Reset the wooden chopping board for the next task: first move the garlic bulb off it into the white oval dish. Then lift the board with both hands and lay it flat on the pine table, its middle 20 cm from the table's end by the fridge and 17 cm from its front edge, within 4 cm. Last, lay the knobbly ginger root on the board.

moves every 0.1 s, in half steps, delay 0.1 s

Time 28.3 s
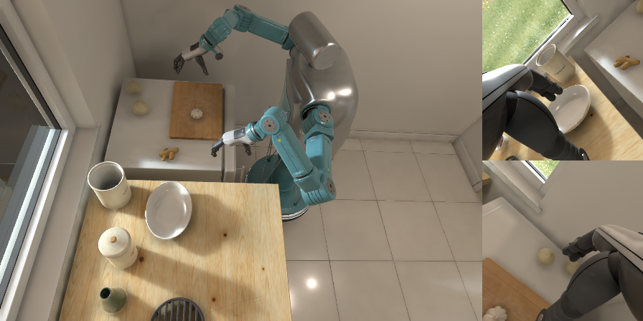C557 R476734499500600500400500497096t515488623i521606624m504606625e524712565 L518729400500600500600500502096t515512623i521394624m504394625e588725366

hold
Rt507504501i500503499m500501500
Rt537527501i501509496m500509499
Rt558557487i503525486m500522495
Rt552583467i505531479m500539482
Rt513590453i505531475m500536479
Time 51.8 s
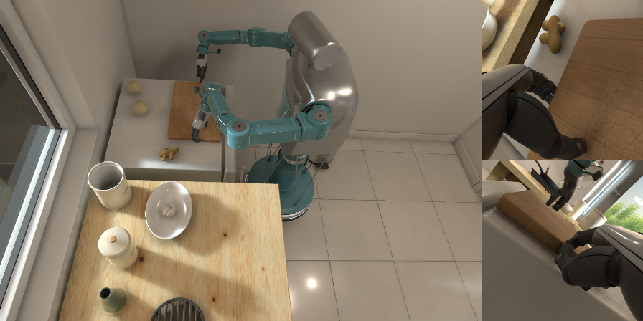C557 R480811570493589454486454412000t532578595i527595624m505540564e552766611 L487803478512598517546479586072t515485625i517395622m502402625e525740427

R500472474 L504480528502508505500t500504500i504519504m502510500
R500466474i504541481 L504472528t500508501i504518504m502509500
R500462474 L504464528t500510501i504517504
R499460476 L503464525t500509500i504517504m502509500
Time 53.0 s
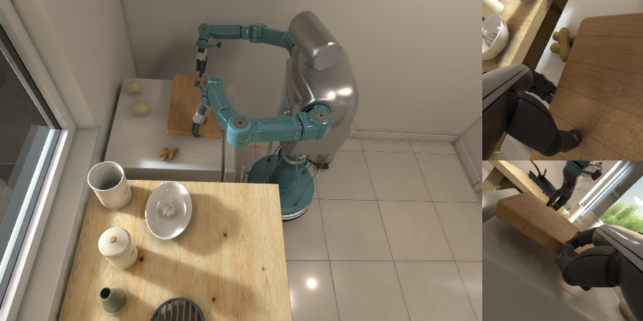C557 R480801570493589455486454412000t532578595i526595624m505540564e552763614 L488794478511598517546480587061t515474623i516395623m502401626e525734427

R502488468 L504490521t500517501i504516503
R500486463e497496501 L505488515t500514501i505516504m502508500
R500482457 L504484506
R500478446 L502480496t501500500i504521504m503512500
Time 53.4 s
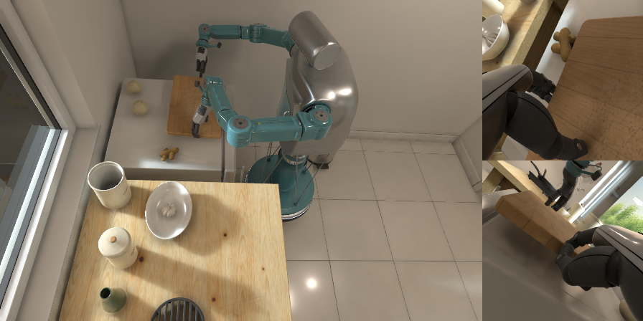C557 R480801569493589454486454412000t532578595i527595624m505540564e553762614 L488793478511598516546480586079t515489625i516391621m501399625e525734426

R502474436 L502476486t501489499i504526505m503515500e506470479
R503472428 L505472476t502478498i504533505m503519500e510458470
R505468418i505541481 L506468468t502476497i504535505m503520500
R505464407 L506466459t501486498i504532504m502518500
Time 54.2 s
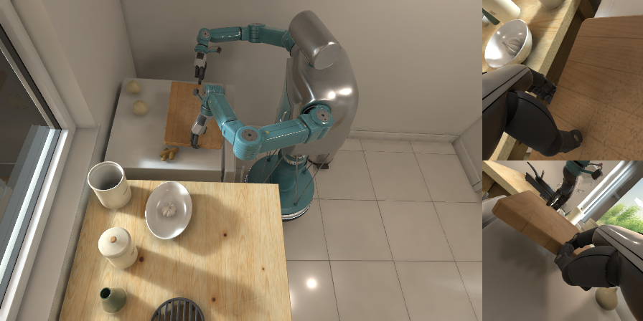C557 R480793548493589455486454412000t532578595i527593625m505540564e550762612 L488785457510598517546480587062t516474623i517394622m502401625e532726406

R511460383i505543481e466494471 L504464441t500511500i504517504
R511462383 L506468438
R513466384 L507472436t500498500i504523505m503514501
R518474382497500501500 L507478434501512503500t500489500i504529506m503517501
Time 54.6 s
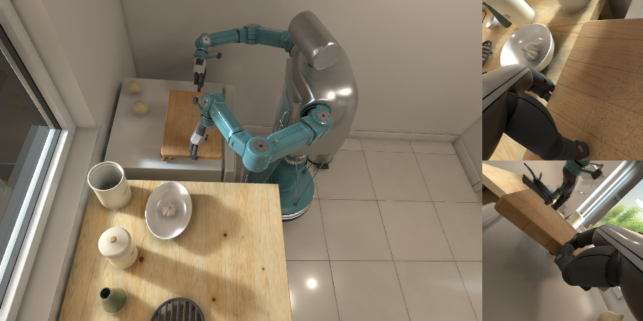C557 R480785527493589455487454412000t532578595i526592625m505540564e544761607 L489778437511598517546480587083t515491625i516389620m501396624e541723394

R520480383 L506482433t501481499i504533506m503520501
R520482381496502500500 L508486432503512503500t501485499m503519501
R522484382e465496447 L510490433503512503500t500494499i504529505m503517500
R523486380e462492444 L509494435t500505500i504524504m503514500
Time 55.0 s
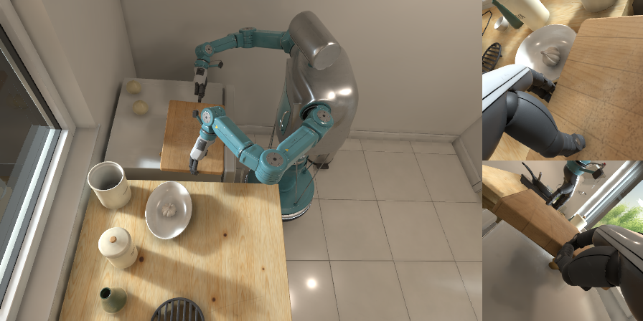C557 R483783508493589455485455412000t532578595i526591625m505540564e538761599 L491775418511598517546480586069t516479624i516391621m501398625e552724382

R522486382 L507494434501514503500t500510501i505522505m503513501e550498466
R522486382496502500500i506544481 L507494434t500512501i505520505m503512501
R524484382 L507492434t500511500i505519505m503511501
R524486382i506543481 L509494435502512505500t500506500
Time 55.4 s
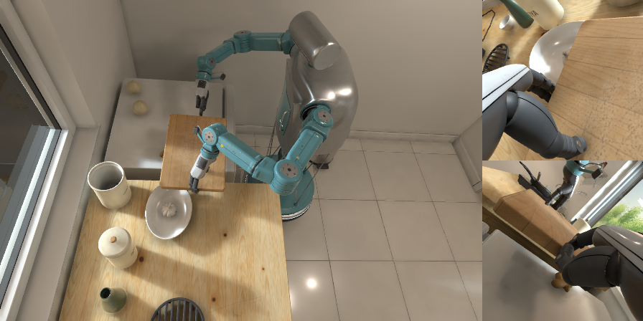C557 R486783488493589455484454412000t532578595i526591625m505540564e532760589 L493775398512598516548480586078t516486625i516390621m501397625e563725375

R523486384497502503500i506544480 L507494434t500498500i505524506m503514501
R527484386 L510492433503512503500t500488500i504529506m503518501
R533484388 L516492435501512503500t501477497i504536505m503522500
R538486390496502500500 L521494437m503521500
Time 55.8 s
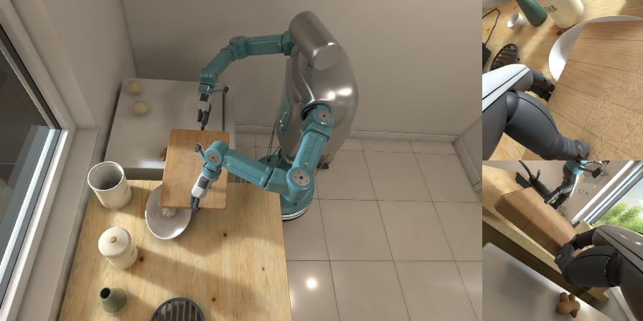C557 R489783471492589456484455412000t532578595i526590626m505540564e527759575 L495775381511598517549480585083t515490625i516388620m501396624e572727370

R544484393e489488420 L526494441500512504500t501492499i504531505m503518500
R549484397 L530492447t500506501i505525505m503514500
R550482404 L537492452t500512502i505522505m503512501
R552484409495498502500 L543494459501510503500t499515502i505520505m503511501
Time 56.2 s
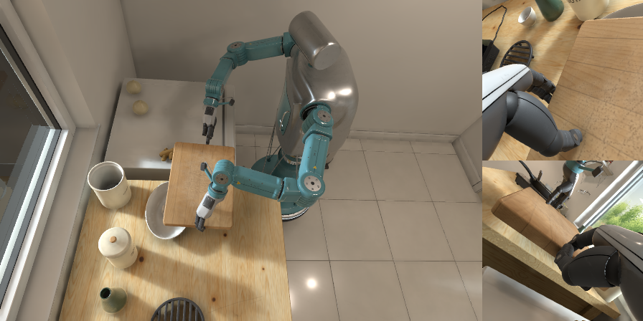C557 R496783451491589456482455412000t532578595i526589626m505540564e526758562 L502775361512598516549480585064t516474623i516392621m501399625e582729367

R557484413496496500500 L548494461501508503500t499513501i505519505
R561484419e502486436 L551494465t500510500i505519505m503511501
R566484423496498500500e500472442 L556494469t500502499i505522505m503513500
R568484428495496502500e501468444 L560494470501508503500t501491499i505527505m503517500
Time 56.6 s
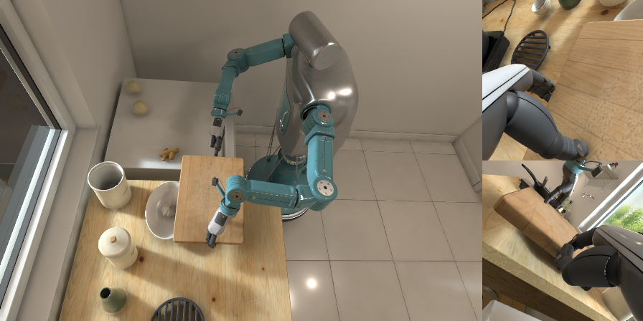C557 R504783438492589455483455412000t532578595i526590626m505540564e526758550 L511775349512598516549480585081t515489625i516389621m501397625e592731365

R572484430e504472441 L561492471503506503500t501479498i504535506m503521500
R573486432496496500500e511488440 L563494474t501478497i504536505m503521500
R573486432 L562494475501508503500t501488498i504532505m503519500
R571486436496496498500 L557496478501508503500t500502500i505526505m503515500
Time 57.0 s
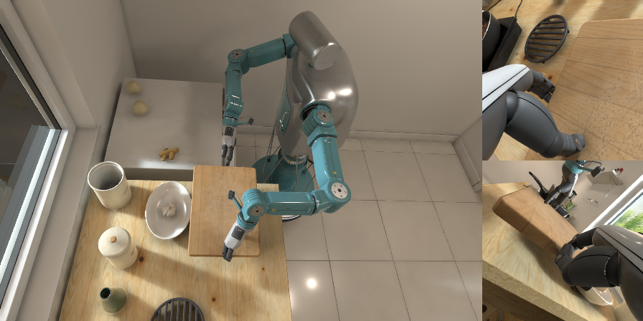C557 R518783426492589455485454412000t532578595i526589626m505540564e526753542 L527775336511598517547480586067t516477624i516391621m501399624e604733365

R563488439 L551500482501508503500t500511502i505523505m503513501
R554500446 L541510489501508503500t500515502i505520505m503511501e539514505
R543516459496498500500 L529526499t500515502i505519505e533514505
R532530470 L515538506t500511500i505519505m503511501e524512503
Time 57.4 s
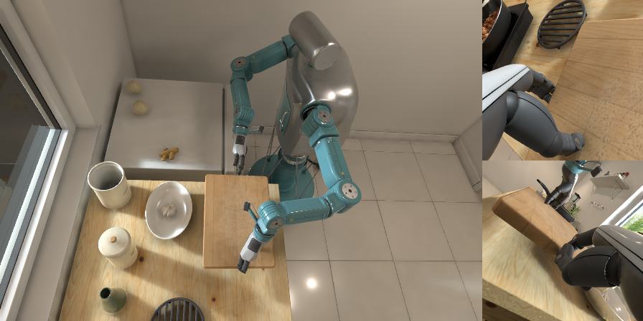C557 R529784417493589455486454412000t532578595i526589626m505540564e531757533 L539776327511598517546480586073t516482625i515390621m501398625e613735366

R517538479 L503546514501508503500t500505500
R513538484 L495546517t500496499i505524505m503514500
R510532487i505543481 L492542519t501483498i505531505m504518500
R510526487 L494534519t501474497i504537505m503521500
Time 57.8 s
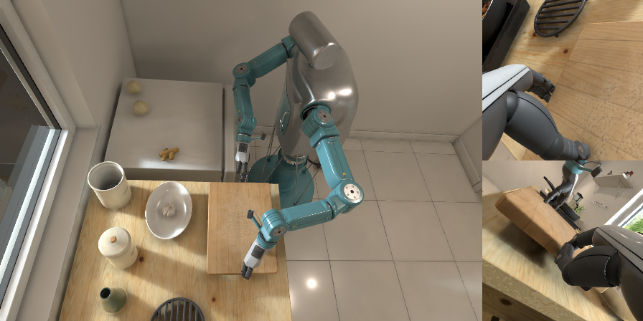C557 R532794415493589454487454412000t532578595i527592625m505540564e534763531 L542786325511598517546480586082t516491625i516389621m501397625e616737366

R508522486 L494530519t501481498i504534505m503519500
R510516487 L492526519t500495500i505528505m503515500
R510506487 L491518518t500508501i505522504m503511500
R509502489i506543481 L491510516503508503500t499513502i505519504m503509500
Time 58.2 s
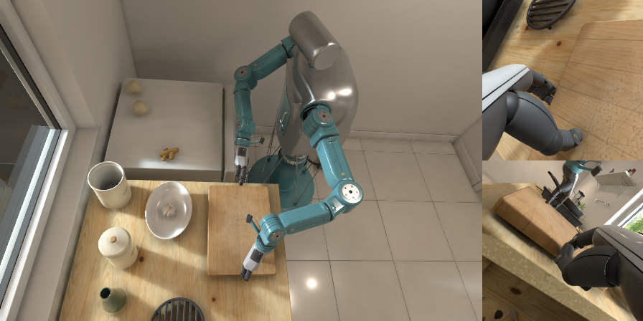C557 R532802416493589455487454412000t532578595i526592625m505540564e536767532 L542793325511598517546480586060t516473623i516395622m501402625e616737366

R508500490i506543481 L493508517504508502500t499516501i505516503m503508500
R508500490i506542481 L494506515t499513500i504515503m502507500
R508498490 L492504514t500512499i504518503m502510500
R509496489i505537480 L494504515504506502500i505523504m503513501
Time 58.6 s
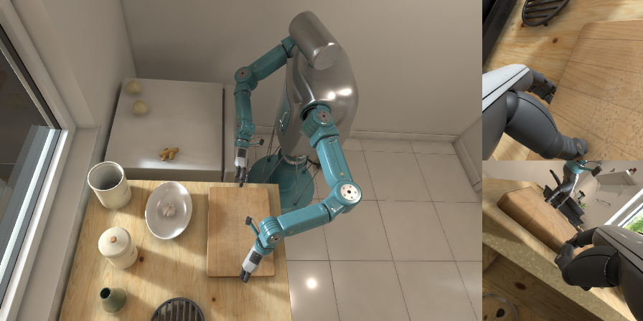C557 R532805417493589454487454412000t532578595i528599625m505540564e537769533 L542796324511598518547479586077t515488625i517392622m502400625e615737366

R508492486i504536480 Lt500505500i505527504m503515500
Li505530503m503517500
Ri504535479 Li505533503m503519500
Ri504534480 Li505535502m503520499
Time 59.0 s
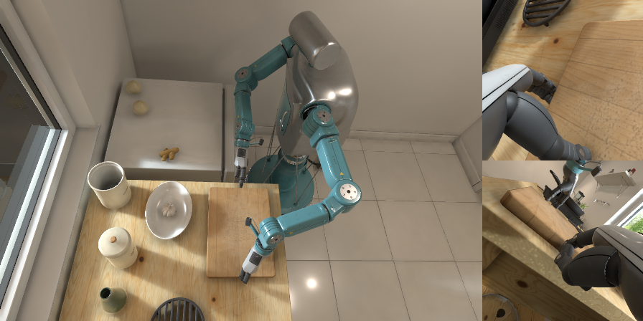C557 R532806418493588454487453413000t532578595i528603625m505540564e537770533 L542796324511598518547479586083t515496624i517394622m502401625e615737366

R500500500500500500500 L501498503500500500500i504537501m503520499
Li504539501m503520499
Ri504533480 Li503536499m502516498
R507490488i503531480 Li503533498
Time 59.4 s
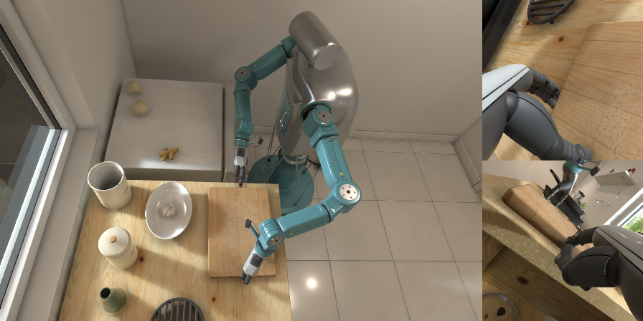C557 R531807419493588454487453413000t532578595i529607622m505540564e537771535 L542796322511598517544480587072t515496624i520405624m504412625e614736366

Ri503532480 Lm501509499
Li502532497m501507499
R509488484 L490498520m500505499
R513486484 L482502523m500504499
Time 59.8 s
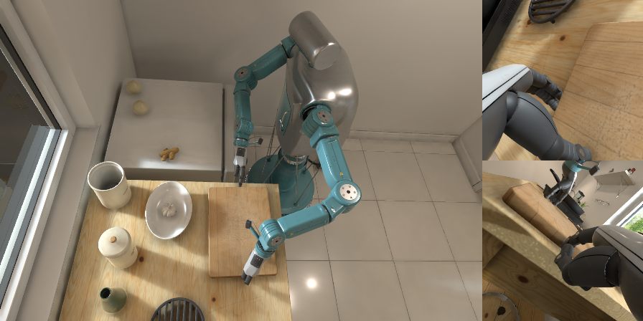C557 R531807420493588454487453413000t532578595i528608621m505540564e537771535 L543796321511598517544480588068t515496624i521409625m506417625e614736366

R517486485 L476504521i502532497m500503499
R513490495 L480504511506508500500m500501500
R510494502 L489502500m499500500
R507496509i505530480 L495502491m499497501
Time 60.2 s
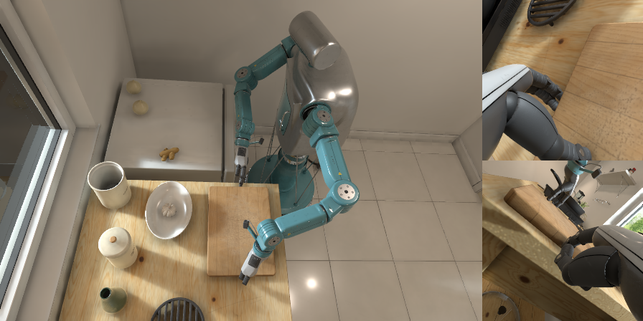C557 R532807420493589454487454412000t532578595i528610621m505540564e537772536 L540797321511598517544480588066t515496625i522412625m505418625e612736366

R506494511i505526482 L496502488504506500500m499494501
R504494510i504522483 L497500490i499521497m500494501
R500500511i501499500 L500500494i499512498m500496500
Ri498482514 L500500496i500499500
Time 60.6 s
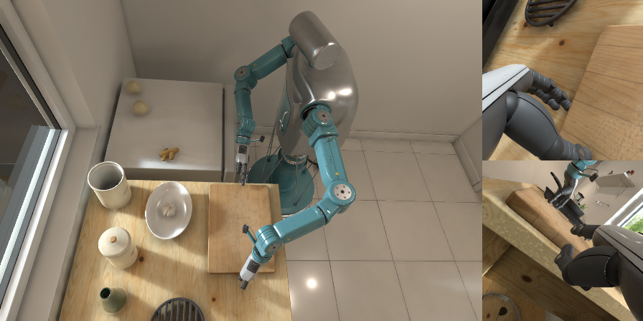C557 R533807423493588453487453413000t532578595i532636605m505540564e537773539 L540797318511597519545478586058t515496624i524432624m504414626e609736365

Ri497478516 L501500498i500495501
Ri498485509 Li499486502
Ri498488506 Li498479502
Ri499490504 Li498480501
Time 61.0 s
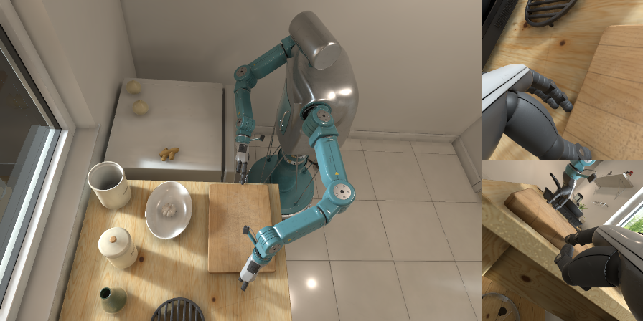C557 R533806424493588453487452413000t532578595i530618618m505540564e536773540 L540797317512597519546478586060t515496625i523431625m504411625e609735365

Ri499490503
Ri499492502
R498508504i499490502 L498496499t500495500i500503500m500504500
R498504504i499492502 L498486499i500503500m500505500
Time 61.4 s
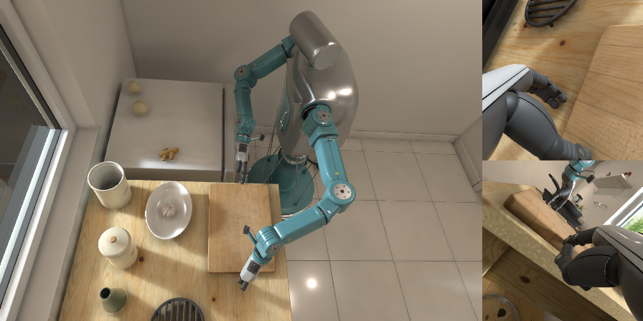C557 R533806424493587452487451414000t532578595i529616619m505540564e536773540 L540797317512597519547478586069t515496624i521412626m504411625e609735365

R498498506i499487503 L497466501t500495500i500503500m500505500
R497488507i499487503 L495444511t500496500i500503500m500505500
R499470508i500499501 L486432524500504500500t500496500i500503500
R497460514i500502501 L473436545501518503500t500501500i500499500m500501500
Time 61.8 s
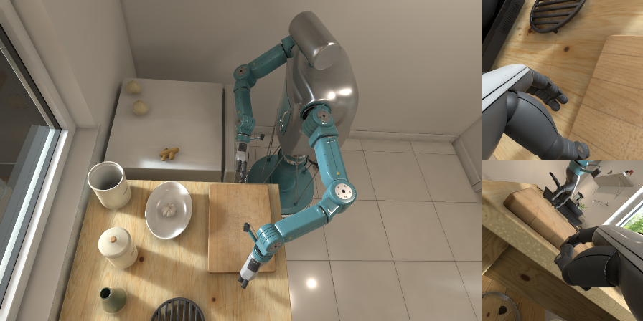C557 R533806424493588453487453413000t532578595i528606621m505540564e536773541 L539792318511597519547478586061t515491625i521415626m504416626e609735365

R494456521i500503500 L458446567501530503500t500496500i500502500m500502500
R487454531i500503500 L449456583501534503500t500499500i500501500m500501500
R479458541 L446466590500532504500t500498500i500501500
R471466549 L447474588500530504500i500501500
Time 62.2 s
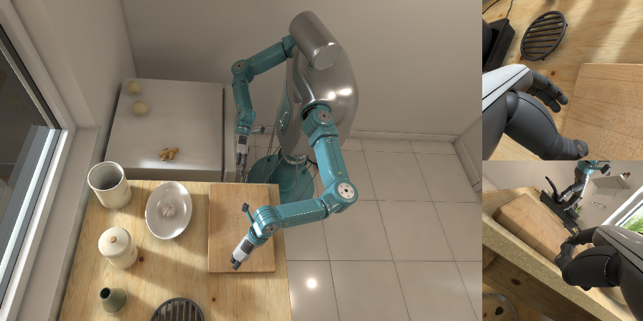C557 R532796429493588453487453413000t532578595i528608622m505540564e532768545 L531778331513598517561479576054t515488625i521417626m504419626e609734365

R469472554 L452482580501530503500m500499500
R467478556e479466556 L462490562503534503500
R467480556e481462557 L469494550502538505500
R468482556 L471498551501538507500
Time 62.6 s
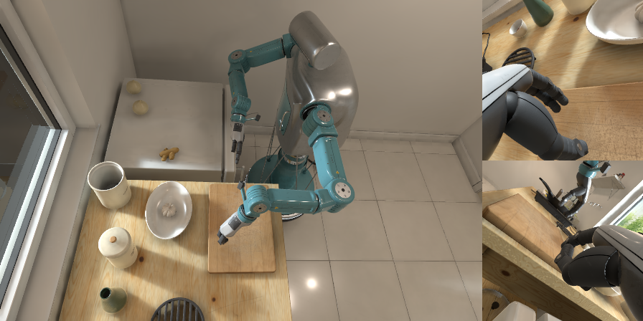C557 R525790440493588453487453413000t532578595i529610622m505540564e527762556 L522774348514598514578480560054t515488625i521418626m504419626e606733365

R468484558 L466498557501538507500
R467486560 L464500563500540504500
R469488561 L461500564500540504500
R470490559 L461500564502538505500
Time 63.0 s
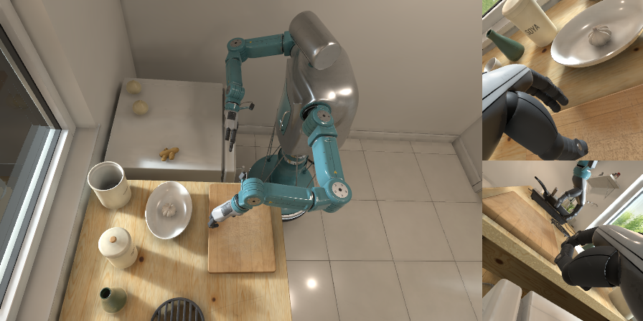C557 R519786451493588453487453413000t532578595i529610622m505540564e525755568 L516774358513599511591484538054t515488625i521418626m504418626e602733365

R470490559 L460500566502538505500
R471492561 L460500566500538506500
R473494562 L463500565500538506500
R473494562e508448551 L463500565500540504500
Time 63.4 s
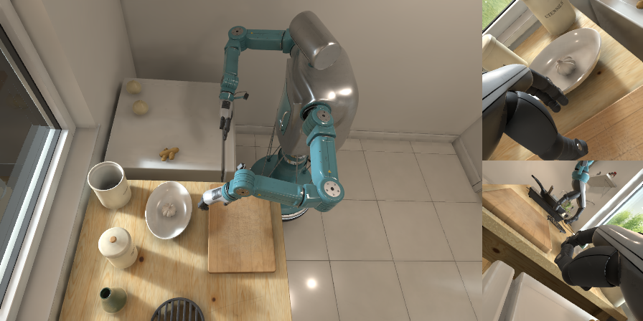C557 R512784465493588453487453413000t532578595i529610622m505540564e525748580 L506774373512599507599487507054t515488625i521418626m504418626e596732365

R473494562 L463500565502540505500
R471494561 L461500564502538505500
R472494558 L461500564501538507500e452488506
R475494550 L460500566500538506500e448484511
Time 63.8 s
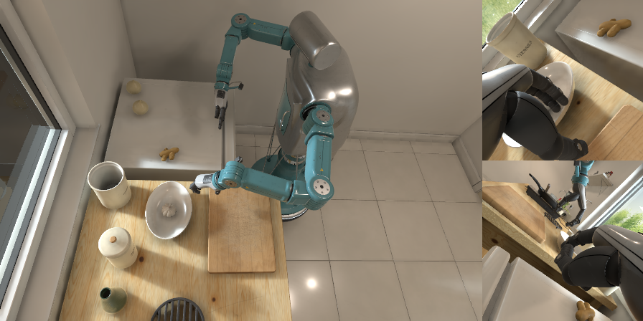C557 R507783477493588453487453413000t532578595i529610622m505540564e528738591 L499774385510599504598490482054t515488625i521418626m504418626e587731366

R482496544 L461498564500538506500
R485498537 L463500565500540504500
R487498527 L463500565502540505500
R491498516 L464500563502538505500
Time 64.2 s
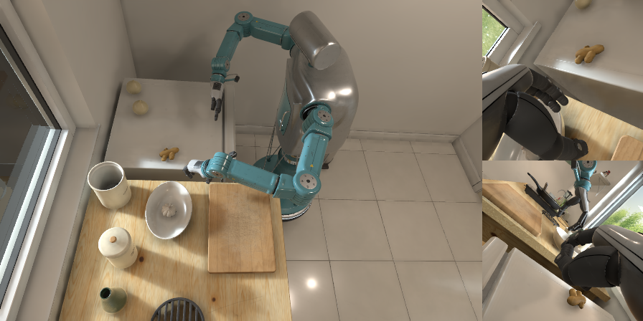C557 R502782488493588453487453413000t532578595i529610622m505540564e532742598 L491774399507600502589494455054t515488625i521418626m504418626e576728369

R496498509 L465502559500538504500
R498500504 L468502552500538506500
L473504545500538506500
L477506540502538505500
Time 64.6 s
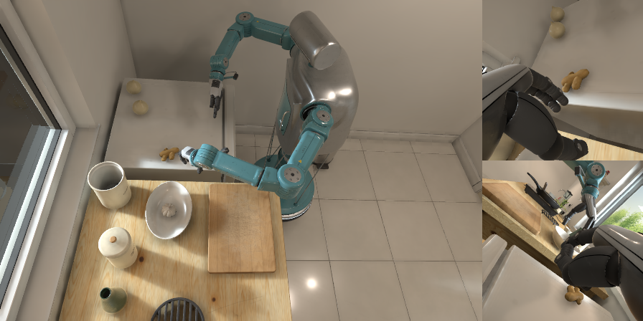C557 R501781491493588454487453413000t532578595i529610622m505540564e533743600 L483774412504600500573497431054t515488625i521418626m504418626e564728374

L475512546500534504500
L464520561500524504500e446500538
L453530578499512502500
L447540587500504500500
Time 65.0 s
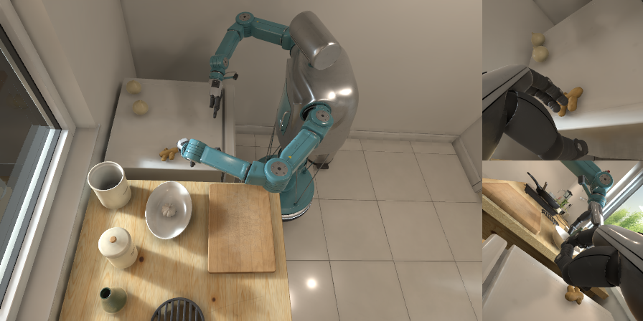C557 R501781491493588454487453413000t532578595i529610622m505540564e533743600 L476777424500600500551500414054t515488625i521418626m504418626e553729380

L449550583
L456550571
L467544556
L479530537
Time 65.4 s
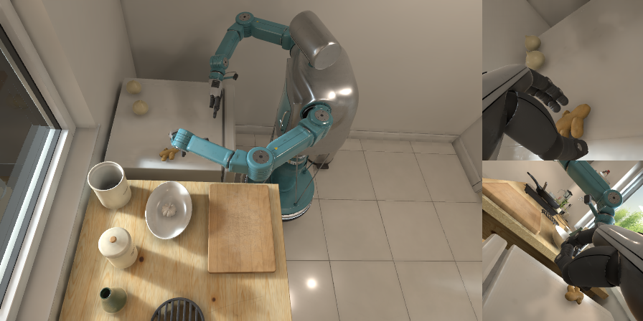C557 R500782491493588454487453413000t532578595i529610622m505540564e533743600 L467785439501600500549500413054t515488625i521418626m504418626e541733393

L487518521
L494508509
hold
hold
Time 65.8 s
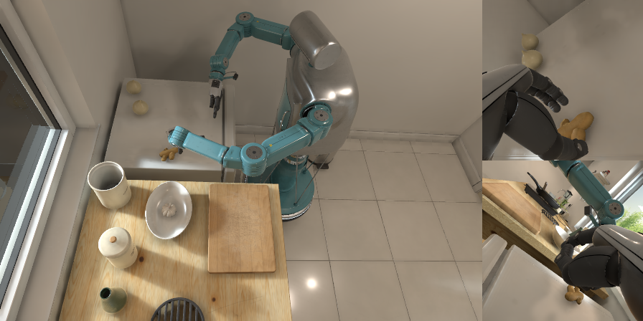C557 R500781491493588454487453413000t532578595i529610622m505540564e533743600 L463791446501600500550500413054t515488625i521418626m504418626e537736398

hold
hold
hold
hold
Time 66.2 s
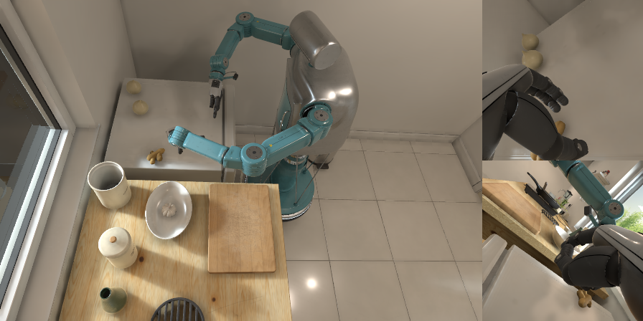C557 R500781491493588454487453413000t532578595i529610622m505540564e533743600 L463791446500600500550500413054t515488625i521418626m504418626e538736397

L497500501
L496500500500498500500
L493502501500496500500
L488502502500494500500
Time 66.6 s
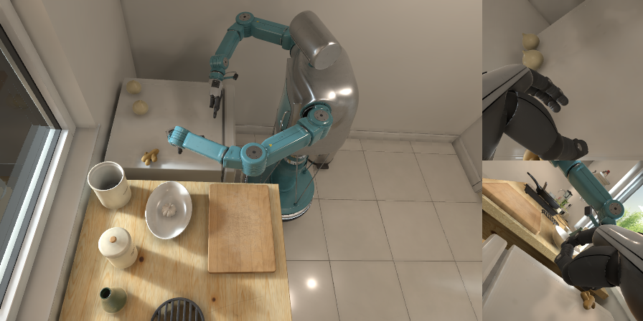C557 R500781491493588454487453413000t532578595i529610622m505540564e533743600 L462791446500600500550500413054t515488625i521418626m504418626e537736398

L483504504500494500500
L477504504499492502500
L472506504499488502500
L470506505500486500500e486494523
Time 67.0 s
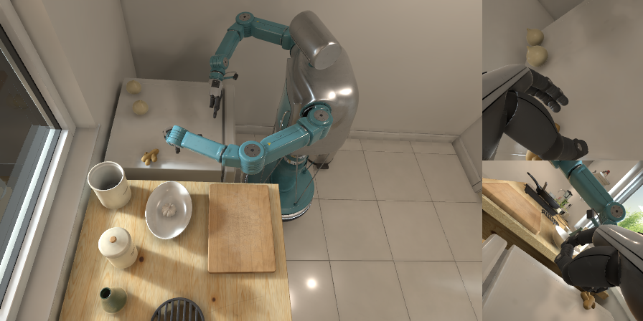C557 R500781491493588454487453413000t532578595i529610622m505540564e533743600 L459791447500600500554500416054t515488625i521418626m504418626e536736400

L466506504500484500500
L464506505500484500500
L465506505499484502500
L467506506499486502500
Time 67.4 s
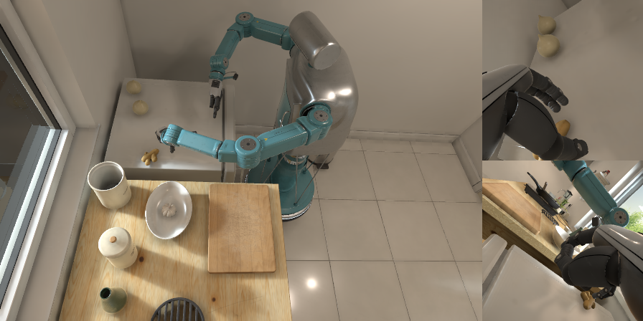C557 R500782491493588454487453413000t532578595i529610622m505540564e533743600 L453792447500600500562500422054t515488625i521418626m504418626e532736406

L472504504499488502500
L477504504500490500500
L481504503500492500500
L484504502500494500500
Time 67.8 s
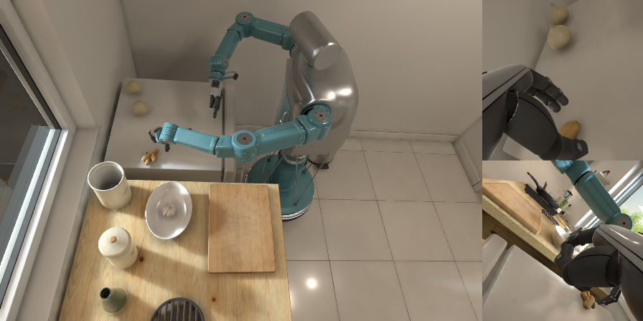C557 R500781491493588454487453413000t532578595i529610622m505540564e533743600 L446794449500600500570500429054t515488625i521418626m504418626e529737413

L488502502499494502500
L493502501
L498510499
L500520500
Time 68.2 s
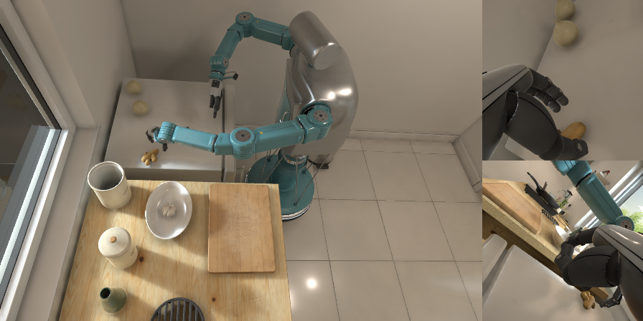C557 R501781491493588454487453413000t532578595i529610622m505540564e533743600 L443794449499600500573500431054t515488625i521418626m504418626e528738416

L500530500
L498538499
L500538500
L500534500
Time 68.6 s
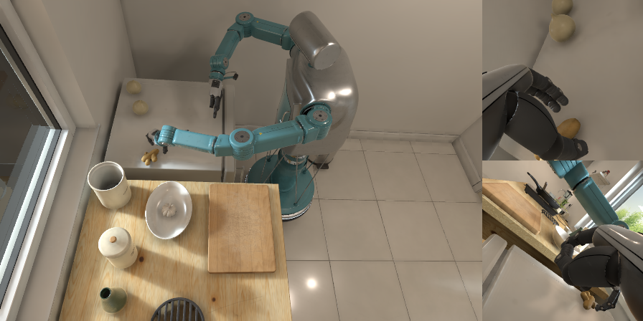C557 R501781491493588454487453413000t532578595i529610622m505540564e533743600 L443800449499600500573501431054t515488625i521418626m504418626e528741417

L500528500
L500522500
L500512500
hold
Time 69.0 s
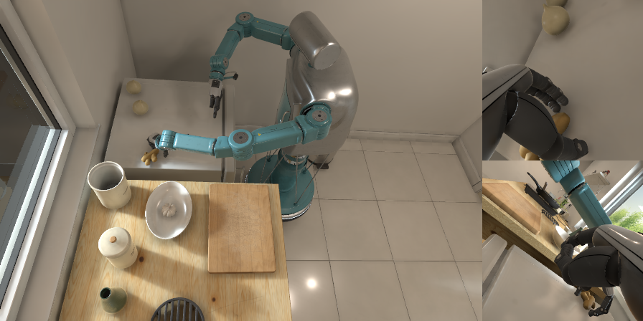C557 R501781491493588454487453413000t532578595i529610622m505540564e533743600 L443806449499600500573501431054t515488625i521418626m504418626e528745419

hold
Lt500498500i500503500m500503500
Lt500495500i500505500m500505500
Lm500505500
Lt500495500i500505500m500505500
Lt500496500i500506500m500505500
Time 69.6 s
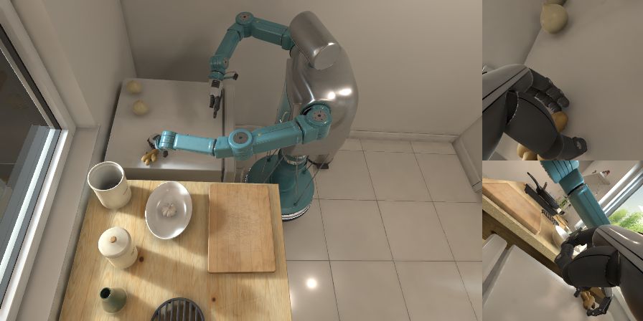C557 R501781491493588454487453413000t532578595i529610622m505540564e533743600 L443807449499600500573501431047t515484625i521422626m504423626e528745419

Lt500496500i500506500m500505500
Lt500496500i500507500m500506500
Lt500496500i500507500m500506500
Lt500495500i500507500m500506500
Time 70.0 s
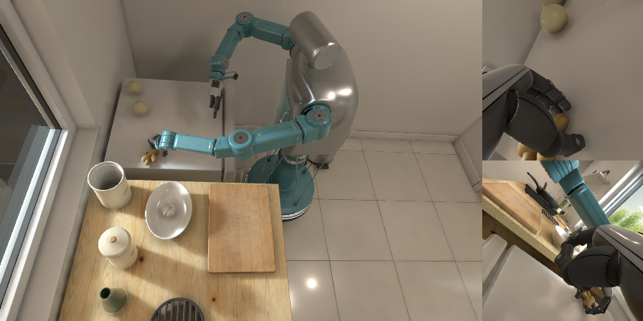C557 R501781491493588454487453413000t532578595i529610622m505540564e533743600 L443807449499600500573501431037t515480625i521428626m504427626e528745419

Lt500495500i500507500m500506500
Lt500495500i500507500m500506500
Lt500495500i500507500m500506500
Lt499495500i500507500m500506500
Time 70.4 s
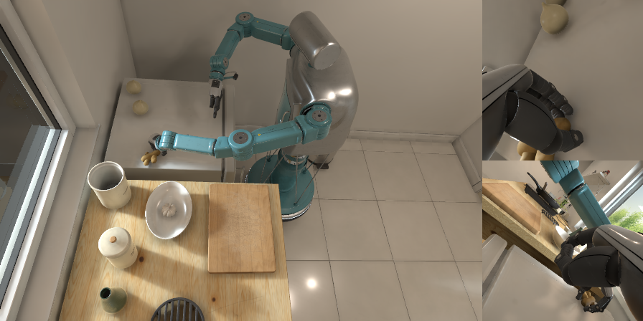C557 R501781491493588454487453413000t532578595i529610622m505540564e533743600 L443807449499600500573501431023t516474625i521438626m504436626e528745419

Lt499495500i500507500m500506500
Lt500495499i500507499m500506499
Lt500494499i500506499m500504499
Lt500496499m500502499
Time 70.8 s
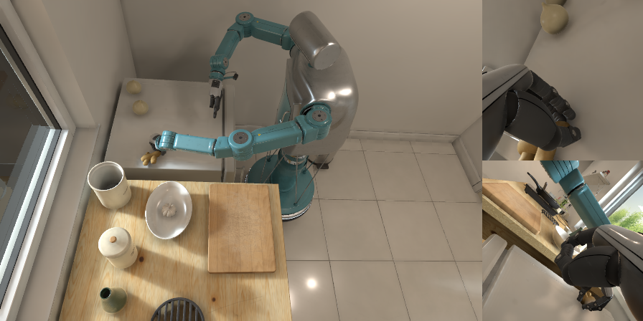C557 R501781491493588454487453413000t532578595i529610622m505540564e533743600 L443807449499600500573501431012t515470625i521445626m505441626e528745419

Lt500493498i500504498m500503498
Lt501489497i500506497m500504498
Lm500505498
Lt500494498i500502499
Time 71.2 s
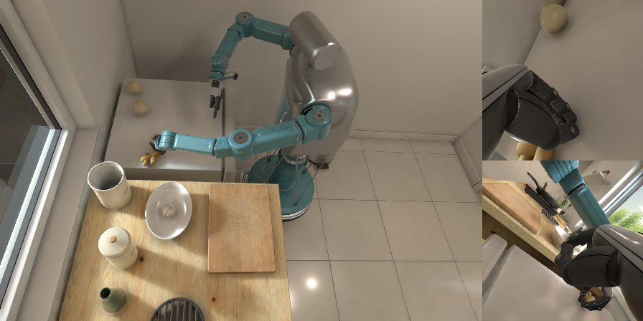C557 R501781491493588454487453413000t532578595i529610622m505540564e533743600 L443807449499600500573501431004t516466624i521451624m504443625e528745419

Lt501494498i499504499
Lt500500501i500498501m500502501
Lt500500502i500499501
Lm500503501
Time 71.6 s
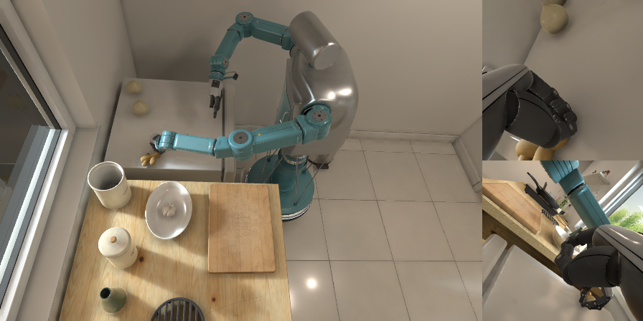C557 R501781491493588454487453413000t532578595i529610622m505540564e533743600 L443807449499600500573501431000t515461623i521451624m504447624e528745419

Lt500501501i500497501m500497501
L502496501t500506500i500492499m500490500
L504488502t500512500i500485501m500488500
L505474504t500516500i500483501m500487500
